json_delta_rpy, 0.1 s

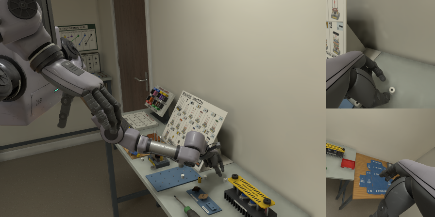R 325 -310 514, 0 0 -100, 100 0 0, 96, tips 15 -12 123, 26 105 124, 5 106 125, -16 106 122, -40 102 103. L 638 302 40, 40 -11 -91, -16 -99 5, 13, tips 15 -27 124, 22 -66 125, 5 -43 74, -11 -40 66, -27 -38 59. Base. Camera 554 -887 752, -12 94 -33, 99 11 -4

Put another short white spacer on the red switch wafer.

{"left": {"position": {"x": 3.1, "y": -0.3, "z": -5.9}}}
